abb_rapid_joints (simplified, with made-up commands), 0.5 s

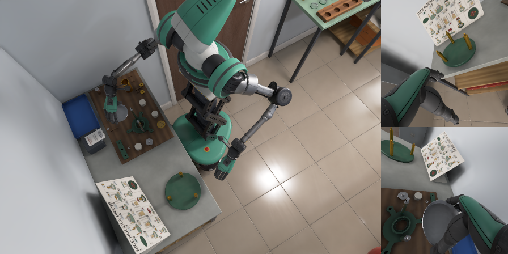R joints 23 35 -19 101 52 -74 -17, 498 -194 222, 0 -1 -100, 76 65 -1, 96, tips 14 -19 119, 22 111 122, 4 108 124, -12 104 122, -28 102 103. L joints -61 34 34 126 41 -41 10, 234 441 119, -1 0 -100, -98 -17 1, 96, tips 15 12 123, 21 -106 124, 4 -106 125, -13 -107 122, -28 -104 102. Torso joints 439. Base. Camera 550 653 1609, -21 -33 -92, -76 64 -5
T_ROB_R: MoveAbsJ [22.9,35.2,-19.4,101.2,52.2,-74.2,-16.8], v10, fine, tool0;
T_ROB_R: g_MoveTo 96.0;
T_ROB_R: Set_thumb [14.0,-19.1,119.1];
T_ROB_R: Set_index [21.8,111.0,122.1];
T_ROB_R: Set_middle [4.4,107.8,124.4];
T_ROB_R: Set_ring [-12.1,103.6,121.7];
T_ROB_R: Set_little [-28.0,102.1,103.4];
T_ROB_L: MoveAbsJ [-61.1,34.0,34.4,125.7,41.3,-40.6,10.1], v10, fine, tool0;
T_ROB_L: g_MoveTo 96.0;
T_ROB_L: Set_thumb [15.1,12.0,123.1];
T_ROB_L: Set_index [21.1,-105.7,124.2];
T_ROB_L: Set_middle [4.0,-106.2,125.3];
T_ROB_L: Set_ring [-12.5,-106.9,121.6];
T_ROB_L: Set_little [-28.1,-104.4,102.2];
Set_torso [438.8];
Set_base [0.0,0.0,0.0];

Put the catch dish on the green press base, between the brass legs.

T_ROB_R: MoveAbsJ [24.0,34.3,-20.3,100.4,52.6,-74.2,-18.0], v20, fine, tool0;
T_ROB_R: Set_thumb [14.1,-13.1,121.1];
T_ROB_R: Set_index [19.8,101.0,125.1];
T_ROB_R: Set_middle [5.5,103.7,124.8];
T_ROB_R: Set_ring [-12.2,101.4,122.3];
T_ROB_L: MoveAbsJ [-61.1,34.0,34.4,125.6,41.3,-40.6,10.1], v10, fine, tool0;
Set_base [0.0,-0.1,0.0];
